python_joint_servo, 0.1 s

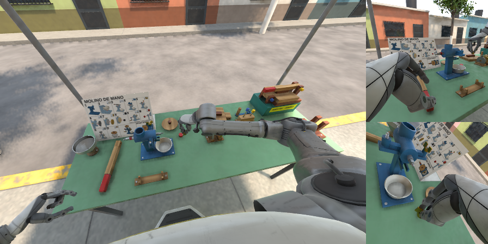R joints 41 51 -64 120 37 -55 35, 564 -115 162, 0 0 -100, 71 70 0, 0, tips 17 41 134, 25 57 136, 6 59 136, -11 45 61. L joints -41 44 25 120 117 -51 -34, 305 423 161, 17 -67 -72, -93 13 -34, 20, tips 14 -25 134, 17 -76 135, 7 -47 80, -10 -43 71. Torso joints 823. Base. Head -12 49. Camera 130 -15 758, 64 -13 -75, -20 -98 0
right.servo_j([0.709, 0.894, -1.119, 2.095, 0.651, -0.953, 0.610])
right.gripper.move(0.000)
right.move_thumb(0.017, 0.041, 0.134)
right.move_index(0.025, 0.057, 0.136)
right.move_middle(0.006, 0.059, 0.136)
right.move_ring(-0.011, 0.045, 0.061)
left.servo_j([-0.723, 0.763, 0.434, 2.086, 2.035, -0.895, -0.595])
left.gripper.move(0.020)
left.move_thumb(0.014, -0.025, 0.134)
left.move_index(0.017, -0.076, 0.135)
left.move_middle(0.007, -0.047, 0.080)
left.move_ring(-0.010, -0.043, 0.071)
torso.move(0.823)
base.move(0.000, 0.000, 0.000)
head.move(-0.201, 0.852)

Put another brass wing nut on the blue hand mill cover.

right.servo_j([0.710, 0.894, -1.120, 2.091, 0.653, -0.951, 0.608])
right.move_thumb(0.015, 0.049, 0.132)
right.move_index(0.025, 0.052, 0.134)
right.move_middle(0.007, 0.056, 0.134)
left.servo_j([-0.722, 0.765, 0.432, 2.087, 2.033, -0.892, -0.592])
left.move_index(0.016, -0.075, 0.135)
left.move_ring(-0.011, -0.043, 0.071)
base.move(-0.043, 0.038, 0.002)
head.move(-0.200, 0.853)
